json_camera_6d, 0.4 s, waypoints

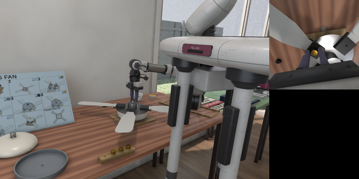R -3 63 1276, -3 97 25, 68 21 -71, 28. Base. Camera 490, 4 -97 -25
{"arm": {"position": [-0.003, 0.063, 1.276], "rotation": [0.736, -0.146, 0.661, 0.676, 0.207, -0.707], "gripper": 0.028}, "base": [0.000, 0.000, 0.000]}

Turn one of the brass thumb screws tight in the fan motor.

{"arm": {"position": [-0.003, 0.063, 1.275], "rotation": [-0.152, -0.258, 0.954, 0.988, -0.006, 0.155], "gripper": 0.028}, "base": [0.000, 0.000, 0.000]}
